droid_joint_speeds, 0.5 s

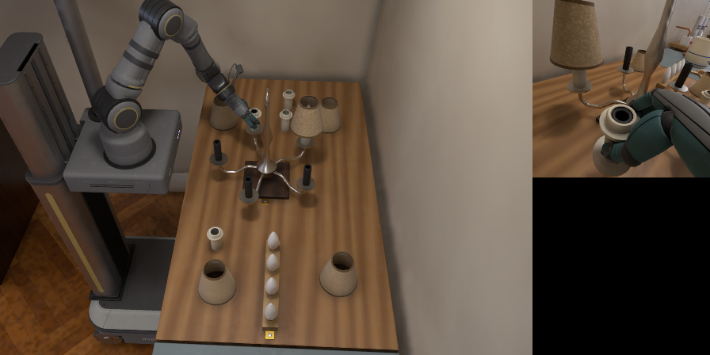R joints -40 34 14 122 101 -58 18, 410 207 139, 54 19 -82, 35 -94 1, 23, tips 13 20 104, 17 54 105, 3 56 105. Torso joints 591. Base. Camera 481 -927 1165, -2 65 -76, 100 4 1

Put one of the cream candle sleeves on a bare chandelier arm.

[0.00, 0.00, 0.00, 0.00, 0.00, 0.00, 0.00, 0.37, 0.000, -0.045, 0.004, 0.000, 0.044, 0.003, 0.000, 0.040, 0.003, 0.000, 0.000, 0.000, 0.000]
